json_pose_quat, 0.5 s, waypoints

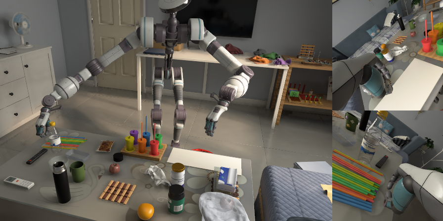R 524 -907 33, 7 -1 -100, 97 -24 7, 0, tips 24 44 133, 27 72 135, 8 54 93. L 799 209 219, 0 0 -100, -77 64 0, 21, tips 21 -37 153, 30 -79 155, 6 -79 155. Camera 2145 -167 967, -91 7 -41, 6 100 3
{"right": {"position": [0.524, -0.907, 0.033], "rotation": [0.028, 0.787, 0.616, 0.024], "gripper": 0.000, "thumb": [0.024, 0.044, 0.133], "index": [0.027, 0.072, 0.135], "middle": [0.008, 0.054, 0.093]}, "left": {"position": [0.799, 0.209, 0.219], "rotation": [0.000, 0.422, -0.906, 0.002], "gripper": 0.021, "thumb": [0.021, -0.037, 0.153], "index": [0.030, -0.079, 0.155], "middle": [0.006, -0.079, 0.155]}}

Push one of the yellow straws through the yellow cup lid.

{"right": {"position": [0.546, -0.871, 0.014], "rotation": [0.029, 0.792, 0.610, 0.024], "gripper": 0.001, "thumb": [0.024, 0.045, 0.133], "middle": [0.008, 0.055, 0.093]}}
